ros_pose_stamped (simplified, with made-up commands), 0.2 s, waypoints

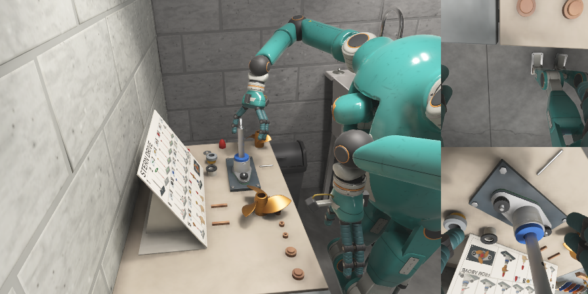R 410 -231 925, 23 34 -91, -72 69 8, 105, tips 0 -62 146, 12 60 147, -12 61 147. L 276 307 907, 0 0 -100, 0 -100 0, 126, tips 0 75 145, 12 -74 147, -12 -74 147. Base. Camera 535 842 1453, -2 -88 -47, -100 5 -5
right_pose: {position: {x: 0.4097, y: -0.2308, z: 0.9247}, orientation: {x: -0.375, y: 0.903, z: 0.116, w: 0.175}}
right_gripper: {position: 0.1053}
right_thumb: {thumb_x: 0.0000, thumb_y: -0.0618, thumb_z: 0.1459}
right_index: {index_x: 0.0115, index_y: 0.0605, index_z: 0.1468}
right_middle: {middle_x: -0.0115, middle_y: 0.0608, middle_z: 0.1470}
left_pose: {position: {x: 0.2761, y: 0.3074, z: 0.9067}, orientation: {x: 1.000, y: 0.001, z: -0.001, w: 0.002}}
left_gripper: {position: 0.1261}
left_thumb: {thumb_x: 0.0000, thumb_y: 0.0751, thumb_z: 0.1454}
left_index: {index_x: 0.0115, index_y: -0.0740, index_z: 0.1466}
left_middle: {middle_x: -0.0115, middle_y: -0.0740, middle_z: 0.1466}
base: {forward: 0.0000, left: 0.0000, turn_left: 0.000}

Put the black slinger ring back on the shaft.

right_pose: {position: {x: 0.4313, y: -0.2543, z: 0.9233}, orientation: {x: -0.377, y: 0.909, z: 0.098, w: 0.148}}
right_gripper: {position: 0.0901}
right_thumb: {thumb_x: 0.0000, thumb_y: -0.0563, thumb_z: 0.1459}
right_index: {index_x: 0.0115, index_y: 0.0492, index_z: 0.1469}
right_middle: {middle_x: -0.0115, middle_y: 0.0496, middle_z: 0.1470}
left_pose: {position: {x: 0.2762, y: 0.3074, z: 0.9067}, orientation: {x: 1.000, y: 0.001, z: -0.001, w: 0.002}}
base: {forward: -0.0001, left: 0.0002, turn_left: 0.000}
